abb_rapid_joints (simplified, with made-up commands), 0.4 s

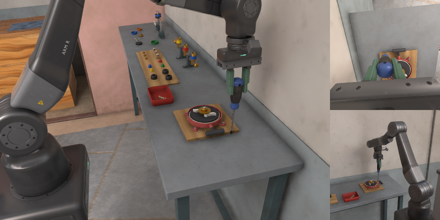R joints -12 42 66 -5 73 -77, 641 32 175, 0 -9 -100, -100 0 0, 32. Torso joints 470. Base. Camera 309 -584 542, 15 83 -53, 97 -22 -6
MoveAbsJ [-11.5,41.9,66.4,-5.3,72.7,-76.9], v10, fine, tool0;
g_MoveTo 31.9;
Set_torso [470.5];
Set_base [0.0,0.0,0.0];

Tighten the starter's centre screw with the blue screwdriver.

MoveAbsJ [-10.7,41.2,65.1,0.2,73.7,-79.6], v60, fine, tool0;
g_MoveTo 21.9;
Set_base [-0.1,-0.1,0.0];
